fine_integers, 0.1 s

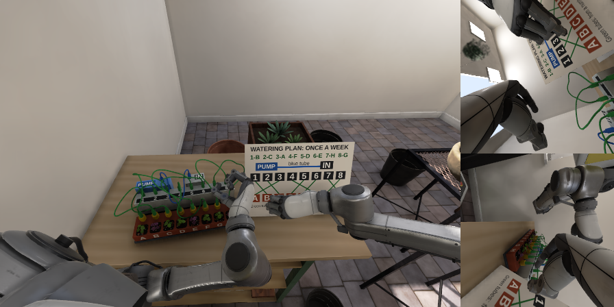R 520 44 161, 43 61 -66, -73 67 14, 15, tips 15 29 135, 16 73 136, 7 47 80, -11 44 71. L 451 202 285, 42 90 -12, -90 39 -20, 12, tips 16 -30 122, 18 -71 124, 7 -46 80, -11 -43 71. Base. Head 24 42. Camera 131 34 715, 68 30 -67, 41 -91 0
51951,4412,16056,-8899,21899,5772,1484,1491,2870,13467,1636,7268,13562,696,4680,8026,-1088,4356,7096,45082,20226,28496,-10818,13568,6936,1203,1641,-3049,12179,1794,-7095,12352,653,-4648,7986,-1070,-4343,7091,0,0,0,4208,7321

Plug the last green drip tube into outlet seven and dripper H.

done
